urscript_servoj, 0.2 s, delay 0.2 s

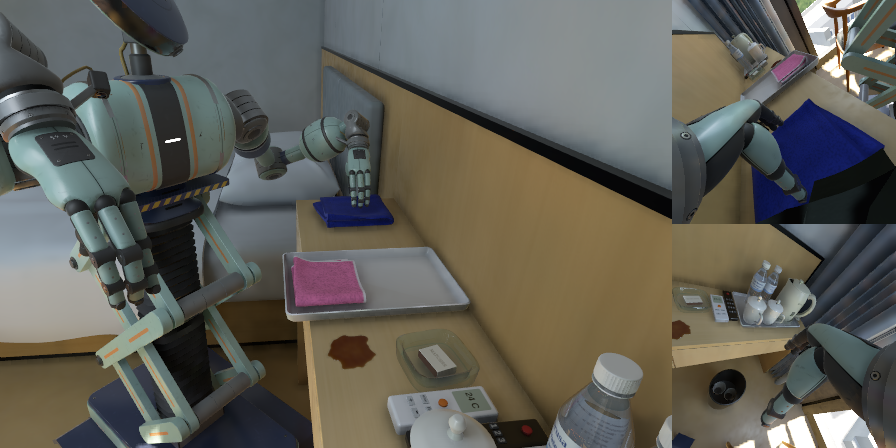R joints 108 70 -76 126 -98 90 -125, 460 -289 268, 0 0 -100, 100 0 0, 96, tips 15 -12 123, 21 106 124, 4 106 125, -13 107 122. L joints -39 38 70 125 102 -99 -51, 225 475 57, 6 -5 -100, -67 74 -8, 96, tips 15 12 123, 21 -106 124, 4 -106 125, -13 -107 122. Torso joints 261. Camera 856 -445 489, -54 72 -42, 79 61 3
servoj([1.8838, 1.2276, -1.3198, 2.1951, -1.7080, 1.5769, -2.1896]) # right
rq_move(0) # right
set_thumb([0.015, -0.012, 0.123]) # right
set_index([0.021, 0.106, 0.124]) # right
set_middle([0.004, 0.106, 0.125]) # right
set_ring([-0.013, 0.107, 0.122]) # right
servoj([-0.6868, 0.6683, 1.2151, 2.1791, 1.7719, -1.7199, -0.8983]) # left
rq_move(0) # left
set_thumb([0.015, 0.012, 0.123]) # left
set_index([0.021, -0.106, 0.124]) # left
set_middle([0.004, -0.106, 0.125]) # left
set_ring([-0.013, -0.107, 0.122]) # left
set_torso([0.261])

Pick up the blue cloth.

servoj([1.8841, 1.2258, -1.3203, 2.1943, -1.7084, 1.5779, -2.1890]) # right
servoj([-0.6910, 0.6589, 1.2079, 2.1748, 1.7640, -1.7171, -0.9181]) # left
